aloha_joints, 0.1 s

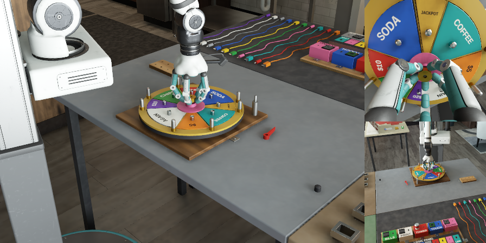R joints 1 28 133 0 19 167, 432 -3 73, 0 0 -100, -97 -23 0, 29, tips 0 -22 146, 21 -9 146, 13 18 146, -14 19 146, -22 -6 146. Torso joints 733. Base. Camera -117 -1170 725, 35 79 -50, 91 -42 -2
[0.009, 0.489, 2.315, -0.007, 0.340, 2.906, 0.18, 0.000, -0.022, 0.146, 0.021, -0.009, 0.146, 0.013, 0.018, 0.146, -0.014, 0.019, 0.146, -0.022, -0.006, 0.146, 0.733, 0.000, 0.000, 0.000]

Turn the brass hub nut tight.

[0.009, 0.489, 2.315, -0.008, 0.340, 2.905, 0.24, 0.000, -0.027, 0.146, 0.027, -0.009, 0.146, 0.016, 0.022, 0.146, -0.017, 0.023, 0.146, -0.027, -0.009, 0.145, 0.733, 0.000, 0.000, 0.000]
